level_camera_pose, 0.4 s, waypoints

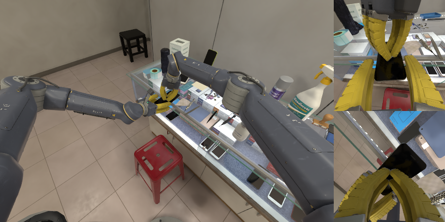R -3 571 636, -21 98 3, 97 21 -10, 0. L -25 569 603, 60 37 70, 76 0 -65, 75. Camera 1485, 0 73 68, 100 0 0
R499643409479598503597521490000 L494642401560537570576500435075

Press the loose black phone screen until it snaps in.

R499647409479598503597521490000 L494642401560537570576500435059
